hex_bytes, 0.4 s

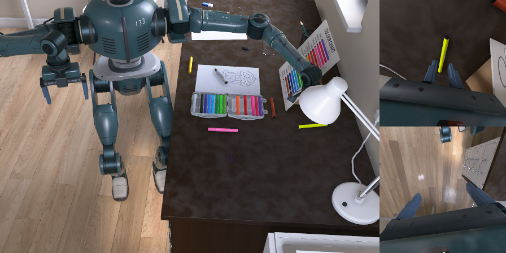R -398 874 1035, -1 100 1, 98 1 21, 110. L 503 1121 1223, 22 97 2, -8 -1 100, 27. Base. Camera 1937, 0 70 72, 100 -1 0

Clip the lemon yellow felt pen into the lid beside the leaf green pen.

8008008008008008000007CD7E38567F17C1797C14800800800
